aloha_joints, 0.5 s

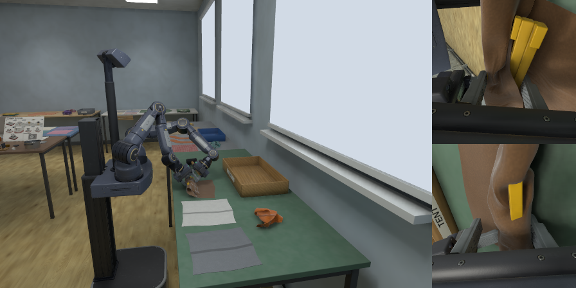R joints -59 72 -49 134 -19 -43 -34, 428 -85 42, 61 15 -78, -78 -1 -62, 66. L joints -3 80 23 61 -7 85 -53, 420 -48 43, -72 -29 -63, 66 1 -75, 49. Torso joints 594. Base. Camera 312 -1622 688, 17 95 -25, 99 -17 0
[-0.058, 1.402, 0.398, 1.064, -0.129, 1.476, -0.925, 0.44, -1.034, 1.260, -0.860, 2.337, -0.335, -0.755, -0.597, 0.60, 0.594, 0.000, 0.000, 0.000]

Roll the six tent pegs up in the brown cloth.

[-0.057, 1.402, 0.399, 1.063, -0.128, 1.477, -0.926, 0.39, -1.024, 1.271, -0.854, 2.333, -0.330, -0.766, -0.597, 0.52, 0.594, 0.000, 0.000, 0.000]
